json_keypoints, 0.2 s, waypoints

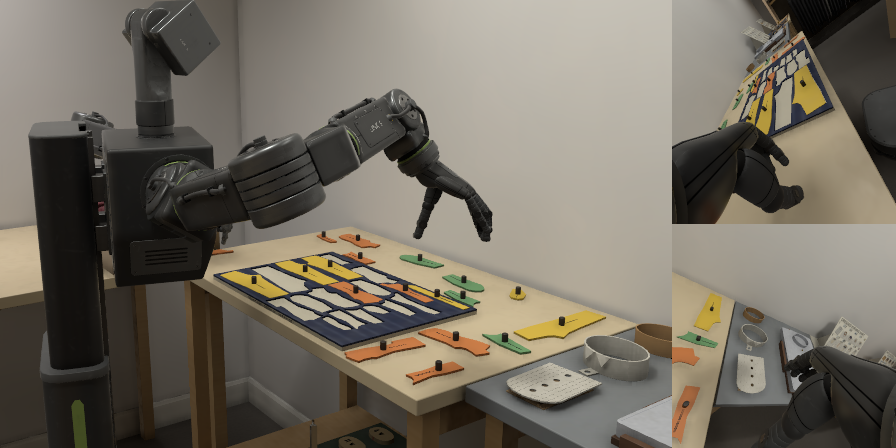R 456 -320 1122, 0 0 -100, 96 -29 0, 81, tips 13 -10 103, 18 89 104, 3 90 105, -11 90 102, -24 88 86. L 231 544 912, 0 -2 -100, -65 76 -1, 16, tips 13 -19 105, 13 -60 106, 6 -36 62, -8 -34 55, -18 -33 50. Base. Camera -68 -1404 1432, 29 93 -24, 95 -30 0
{"right": {"points": [456.7, -320.9, 1241.9, 408.3, -305.5, 1122.1, 504.5, -335.1, 1121.8], "thumb": [12.6, -10.4, 103.3], "index": [17.7, 89.0, 104.3], "middle": [3.3, 89.6, 105.3], "ring": [-10.5, 89.9, 102.2], "little": [-23.7, 87.9, 85.8]}, "left": {"points": [231.5, 546.2, 1031.7, 219.3, 557.4, 911.5, 242.9, 530.1, 911.9], "thumb": [12.8, -19.3, 104.6], "index": [12.7, -59.7, 105.8], "middle": [5.7, -36.4, 62.2], "ring": [-8.0, -33.8, 55.3], "little": [-17.7, -33.2, 49.8]}, "base": [0.0, 0.0, 0.000]}

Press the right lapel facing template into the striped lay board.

{"right": {"points": [456.7, -321.0, 1241.7, 408.6, -306.2, 1121.7, 504.9, -335.2, 1121.6], "thumb": [12.5, -10.3, 103.3]}, "left": {"points": [217.0, 615.7, 1020.0, 201.3, 624.8, 900.0, 232.4, 606.4, 900.0], "thumb": [12.4, -20.0, 104.6], "index": [12.7, -60.0, 105.8], "middle": [5.7, -36.4, 61.7], "ring": [-8.0, -33.9, 54.8], "little": [-17.9, -33.2, 50.4]}}
